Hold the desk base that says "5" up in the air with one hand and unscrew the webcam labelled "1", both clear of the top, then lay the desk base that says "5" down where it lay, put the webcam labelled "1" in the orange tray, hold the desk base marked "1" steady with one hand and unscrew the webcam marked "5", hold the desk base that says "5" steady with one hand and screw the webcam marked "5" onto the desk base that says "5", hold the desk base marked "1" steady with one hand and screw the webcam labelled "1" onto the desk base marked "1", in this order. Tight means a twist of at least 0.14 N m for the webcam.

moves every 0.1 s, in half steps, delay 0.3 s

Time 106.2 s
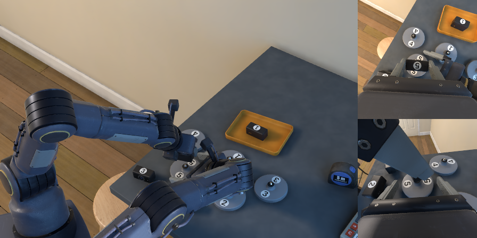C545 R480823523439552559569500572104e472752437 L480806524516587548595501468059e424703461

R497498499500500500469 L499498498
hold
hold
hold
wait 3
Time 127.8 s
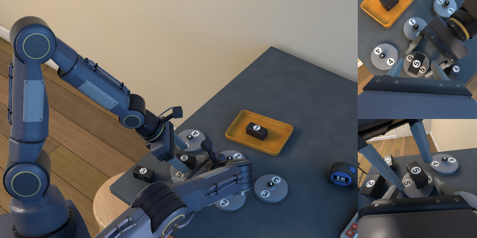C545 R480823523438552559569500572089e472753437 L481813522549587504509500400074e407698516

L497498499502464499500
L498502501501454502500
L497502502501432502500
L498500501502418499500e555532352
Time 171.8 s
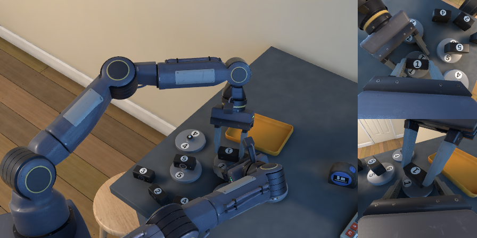C545 R511823526459552575588500548089e476770435 L511814525479587455410501543059e445757545

hold
L498500497
L498498497500500500500
L499498498500486500500
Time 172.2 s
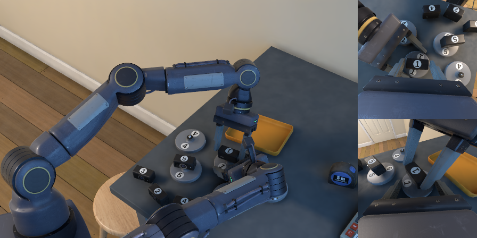C545 R511823526459552575588500548089e476770435 L511814525474587457414500552074e448758543

L501496497500452500500e461494538
L501492497500424500500
L501490497501412497500
L503492496501412497500
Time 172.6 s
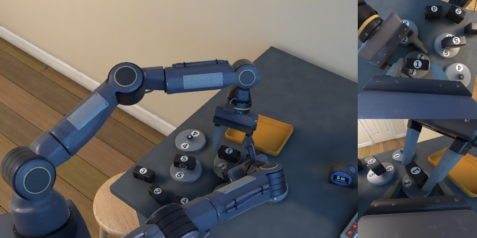C545 R511823526459552575588500548089e476770435 L511814525480587454408500538074e444757546

L502492499500408500500
L502492499500410500500e433448519
L502494499500410500500
L501496502499412498500
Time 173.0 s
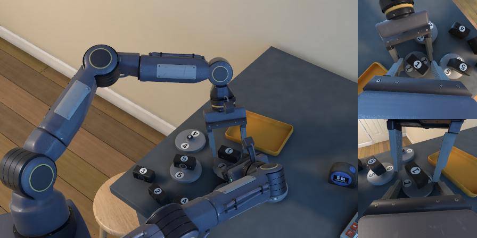C545 R511823526459552575588500548089e476770435 L512813525513587452403500474074e427747556

L501498502499412498500
L501498502500412500500
L500498500500416500500
L498496501502418499500
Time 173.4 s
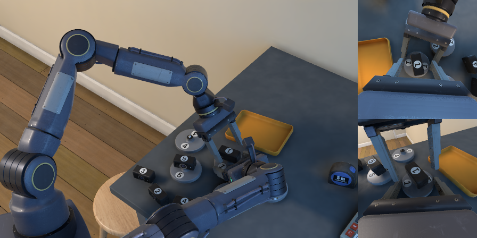C545 R511823526459552575588500548089e476770435 L512813526540587470440500420074e417732553

L498498501502420499500
L499498503500420500500
L497500504500420500500e548460393
L497500504500420500500
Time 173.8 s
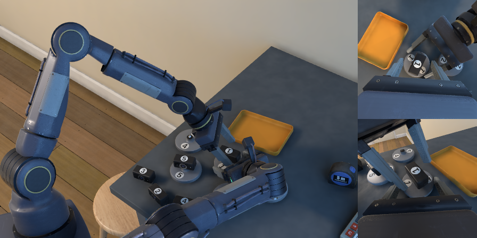C545 R511823526459552575588500548089e476770435 L513813526550587498496500400074e422714535

L496502505500418500500
L497502504502414499500
L497502502502422499500
L496502497502440499473
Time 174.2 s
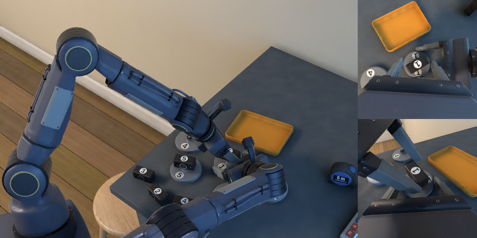C545 R511823526459552575588500548089e476770435 L512814527542587526553499415074e431708513

L496500497500464500500
L496500497501486502500
hold
L497500499500500500500
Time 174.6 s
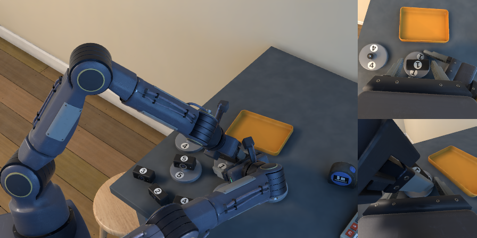C545 R511823526459552575588500548089e476770435 L512814527527587542585499447068e438710502

hold
hold
hold
L499500498500536500500
L501500497500574500500
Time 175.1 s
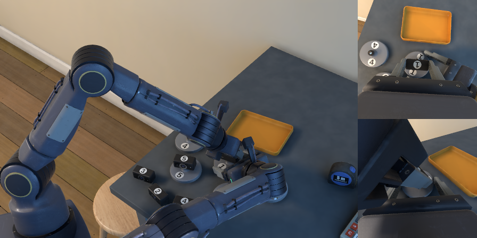C545 R511823526459552575588500548089e476770435 L512814527526587543586500448059e439710502

L501502497501588502500
L498502497501588502500
L498504497501584502500
L498504497501576502500
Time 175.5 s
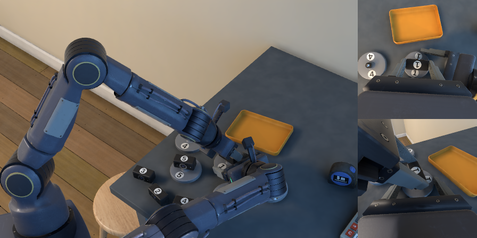C545 R511823526459552575588500548089e476770435 L513814527541587528557500418059e433708510

L497504495501574502500
L497504495501576502500
L497504495501582502500
L497504495501586502500e476598601
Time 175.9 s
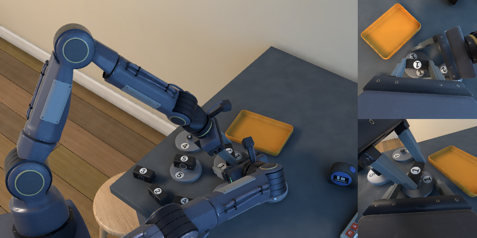C545 R511823526459552575588500548089e476770435 L513814526550587501502500400059e423713533

L497504495500588500500
L497504495500590500500
L497504495500590500500
L495504496500588500500
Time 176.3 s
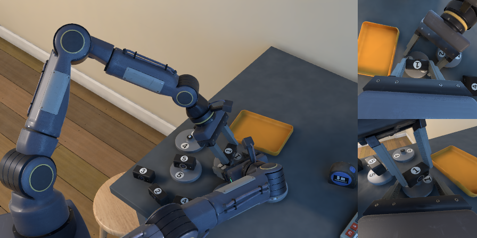C545 R511823526459552575588500548089e476770435 L512814525541587472443500418059e417732553

L496504497500588500500
L496504497500590500500
L496504497500588500500
L496504497500588500500
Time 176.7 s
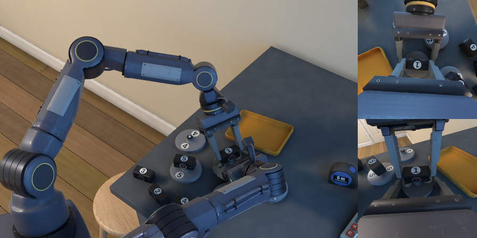C545 R511823526459552575588500548089e476771435 L512814525515587452404500470059e426748557

L496504500500582500500
L497502499500566500500
L497502499500544500515
L497502499500522500500
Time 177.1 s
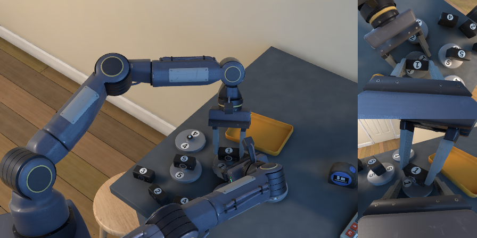C545 R511823526459552575588500548089e476771435 L511814525483587453406500533059e442756548

hold
hold
L498498497500486500500e492506511
L500496496500452500500
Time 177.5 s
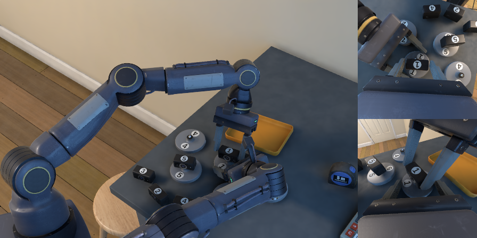C545 R511823526459552575588500548089e476770435 L511815525474587457415500552074e448758543

L501494497502424499500
L502490499500414500500
L503490498499412498500e422464546
L503492498499412498500e424460536
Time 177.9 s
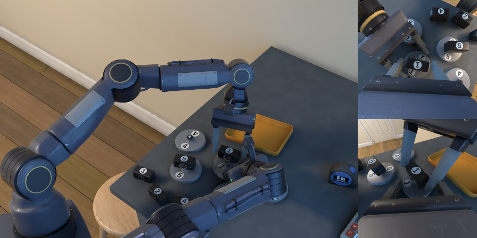C545 R511823526459552575588500548089e476770435 L511814525488587452403500523074e439756550

L502492499500412500500
L500494500500410500500
L500496500500410500500
L501496502499410498500
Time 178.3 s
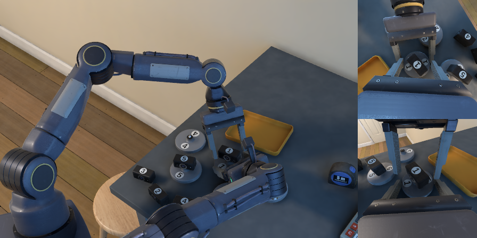C545 R511823526459552575588500548089e476770435 L512813525520587455409500459074e423746557

L501496502501412497500
L501498502502416499500
L500498500500418500500
L498498501500422500500
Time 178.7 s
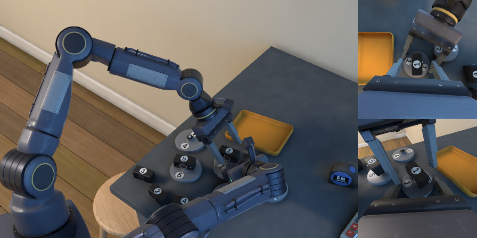C545 R511823526459552575588500548089e476770435 L512813526544587477454500411074e417728551

L497498504500426500500e540448404
L497500504500424500500
L497502504500420500500
L498502501502416499500
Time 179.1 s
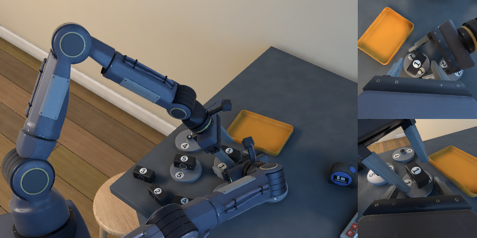C545 R511823526459552575588500548089e476770435 L513813526549587505510500401074e423712530

L497502504502414499500
L497502502502422499500e547514444
L496502500500438500500
L496502500500462500473
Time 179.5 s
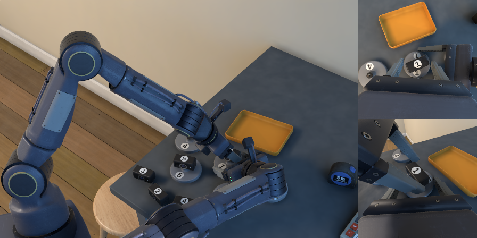C545 R511823526459552575588500548089e476770435 L512814527538587532565500424074e434708510

L496500497501482502500
hold
hold
hold
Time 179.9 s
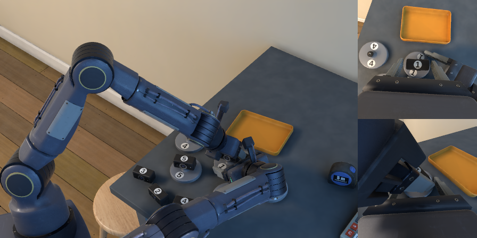C545 R511823526459552575588500548089e476770435 L512815528526587543586500449074e439711505

hold
hold
hold
hold
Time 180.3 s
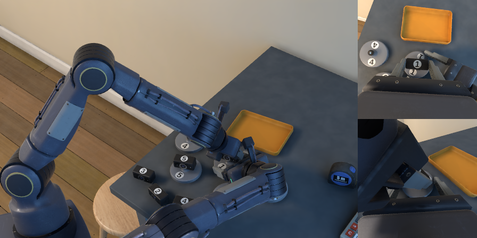C545 R511823526459552575588500548089e476770435 L512815527525587543586500448059e439711504

hold
L500500500500536500500
L501500497500574500500
L499500498500588500500
L498502497498586501500
L498502497498580501500
L498502497498576501500
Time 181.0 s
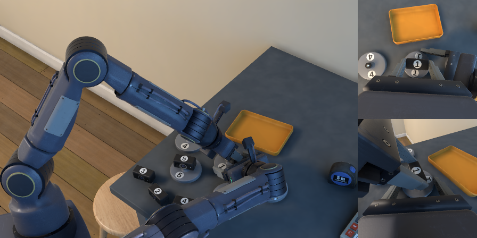C545 R511823526459552575588500548089e476770435 L513815527542587528556500417059e432708513

L498504497500576500500
L496504497500574500500
L496504497498576501500
L498502497498582501500
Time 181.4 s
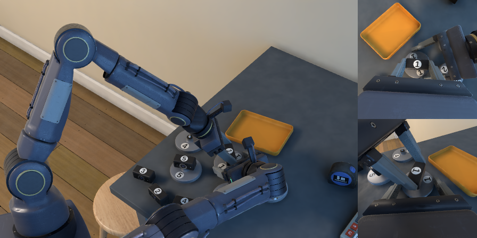C545 R511823526459552575588500548089e476770435 L513814526550587501501500400059e423714534

L498502497500586500500
L498502497500588500500e510602559
L496502497500590500500
L496502497500590500500
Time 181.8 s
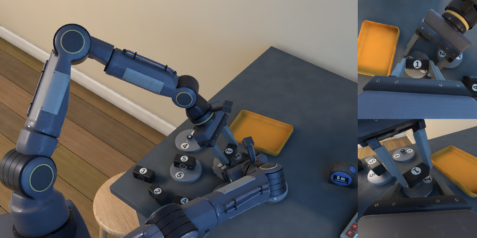C545 R511823526459552575588500548089e476770435 L512814526542587473445500417059e417732553

L496502497500588500500
L496502497500588500500
L496502497500586500500
L497502499500588500500
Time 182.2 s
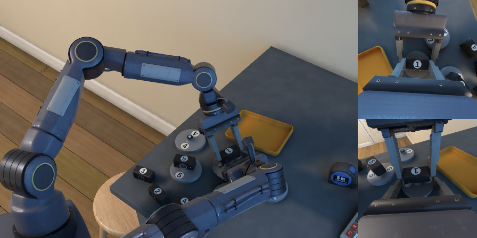C545 R511823527459552575588500548089e476771435 L512814525515587453405500470059e426749557

L497502499501584502500
L497502499501566502500
L496502500500544500515
L498502501500522500500
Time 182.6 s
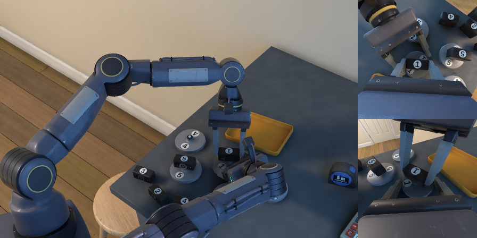C545 R511823526459552575588500548089e476771435 L511814525484587453406500533059e442757548

hold
hold
hold
hold
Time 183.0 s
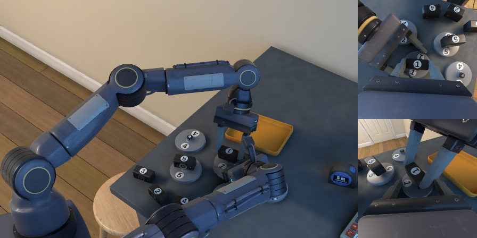C545 R511823526459552575588500548089e476771435 L511815525474587457414500552063e448759543

L497496495500490500500
L498494497502456499500e464494538
L499494498502426499500
L500492500500414500500
